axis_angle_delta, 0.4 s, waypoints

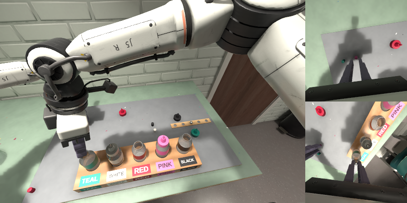R 334 162 154, -9 24 -97, -94 -35 1, 12. L 540 244 53, -1 0 -100, 0 -100 0, 22. Base. Camera 151 -15 489, 71 -13 -69, -18 -98 0

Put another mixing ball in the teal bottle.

right position: 0.0 0.1 -1.2; rotation: 0.96 -0.20 -0.21 0.5; gripper: 0.0
left position: 0.9 -0.1 -0.5; rotation: 0.01 -1.00 0.06 0.5
base: 0.0 0.0 0.0
